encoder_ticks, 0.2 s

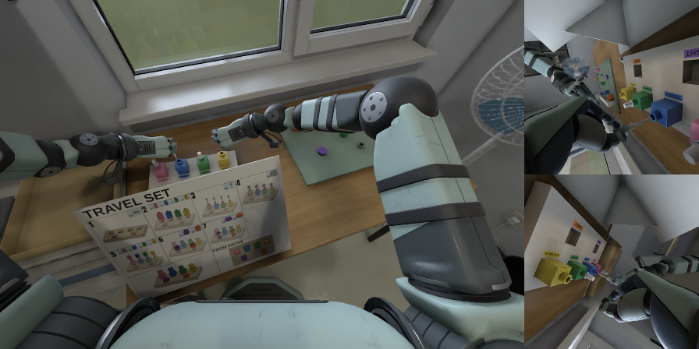R joints 113 -3 22 75 -44 -13 -126, 563 131 928, 63 58 -52, -68 73 -1, 0, tips 12 35 104, 15 43 106, 5 36 57, -8 35 51. L joints 143 39 -13 112 -36 -11 -135, 523 272 920, 72 -2 -69, 3 100 0, 2, tips 13 -28 105, 13 -48 105, 6 -37 57, -8 -35 50. Torso joints 680. Base. Head 0 57. Camera 125 2 1400, 54 0 -84, 0 -100 0
3331,2012,2297,2901,1544,1903,617,0,12,35,104,15,43,106,5,36,57,-8,35,51,3674,2489,1899,3318,1636,1925,512,2,13,-28,105,13,-48,105,6,-37,57,-8,-35,50,680,0,0,2048,2048,2700

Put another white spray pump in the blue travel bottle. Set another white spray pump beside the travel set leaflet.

3331,2012,2297,2901,1544,1903,617,0,13,39,103,15,39,104,5,36,57,-8,35,51,3657,2497,1902,3323,1625,1949,480,0,13,-33,103,14,-43,104,5,-37,57,-8,-35,50,680,0,0,2048,2047,2700
